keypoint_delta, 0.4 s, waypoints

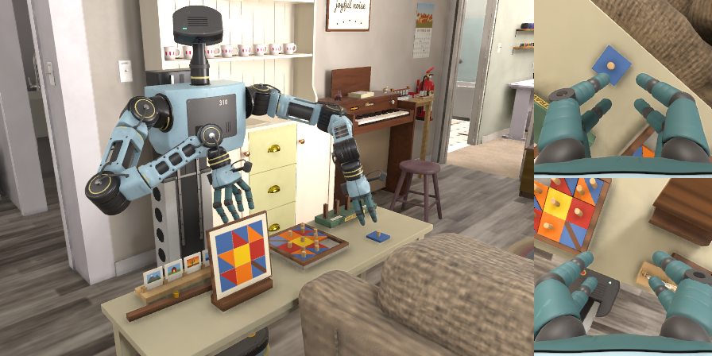R -81 473 1134, 33 93 -15, -43 0 -90, 69, tips 19 -43 131, 19 43 131, -19 43 131, -19 -43 131. L 310 546 1268, 34 94 -5, -17 0 -99, 30, tips 19 23 131, 19 -23 132, -19 -23 131, -19 23 131. Base. Camera 1407, 0 31 95, 100 0 0

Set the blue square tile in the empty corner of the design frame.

R500500500502500504499500496i500500500m500501500r500500500 L559529523483499482507499465i500500500m500500500r500500500 B500500500
